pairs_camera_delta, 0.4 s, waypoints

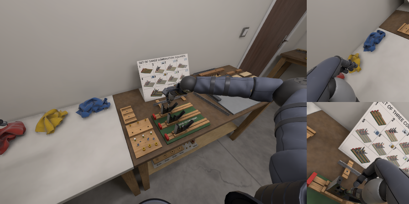R 95 -1 681, -2 72 70, -38 -65 66, 0, tips 15 40 125, 16 56 126, 6 44 69, -10 41 61, -21 41 55. L -437 100 283, 0 74 68, 24 66 -71, 96, tips 15 12 123, 21 -106 124, 4 -106 125, -13 -107 122, -28 -104 102. Base. Camera 572, 0 -74 -68

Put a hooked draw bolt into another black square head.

R: position x=+0 y=+15 z=+12 rotation rx=-0.1 ry=+0.0 rz=+0.0 thumb thumb_x=+1 thumb_y=+6 thumb_z=-2 index index_x=+1 index_y=-5 index_z=-2 middle middle_x=+0 middle_y=+0 middle_z=+0 ring ring_x=+0 ring_y=+0 ring_z=+0 little little_x=+0 little_y=+0 little_z=+0 | L: position x=+0 y=+0 z=+0 | base forward=+0 left=+0 turn_left=+0.0
